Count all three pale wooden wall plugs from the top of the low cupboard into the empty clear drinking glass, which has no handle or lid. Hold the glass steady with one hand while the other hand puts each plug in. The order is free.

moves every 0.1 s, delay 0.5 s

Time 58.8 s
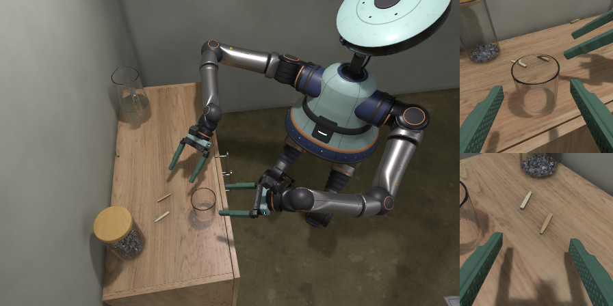C553 R459713381453557433418500558080e486666492 L499703355409537518520500598080e620703355

R497504497500500500460 L497506501
R494509492500500500460 L493512501
R489516485500500500460e499502480 L488522502
R486520481e500502477 L485527503
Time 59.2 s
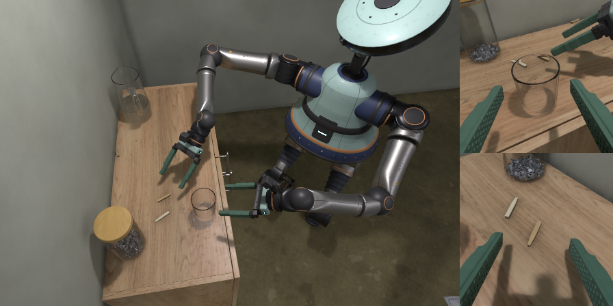C553 R453714378450557435421500561080e486667488 L499703355409537518519500598080e620703355

R486520481 L483528503
R488516484 L481524503
R491511489 L481517504
R495506493 L481512504
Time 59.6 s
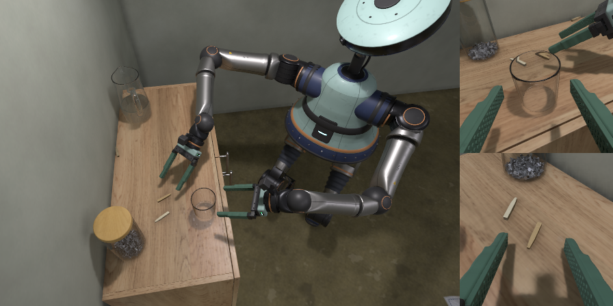C553 R452717376450557435421500561063e486667486 L497706355409538518520500598080e619704356

R498503497 L480508504
R499500499 L481506503
L486506503
L491504502
